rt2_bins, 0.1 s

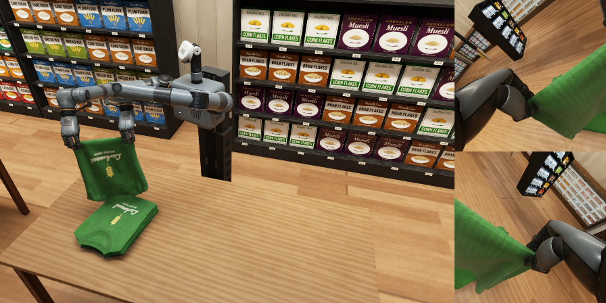R 726 -156 442, 2 0 -100, 71 70 1, 3, tips 12 32 123, 24 50 125, 6 52 127, -13 47 121. L 570 -4 440, 1 0 -100, -71 -70 -1, 3, tips 18 -31 124, 24 -49 125, 6 -51 126, -13 -48 121. Base. Camera 1293 1041 1253, -67 -45 -60, -55 83 0

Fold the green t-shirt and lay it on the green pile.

0 128 128 128 128 128 128 255 128 128 128 128 128 128 128 128 128 128 128 128 128 128 128 128 128 128 255 128 128 128 128 128 128 128 128 128 128 128 128 145 128 128
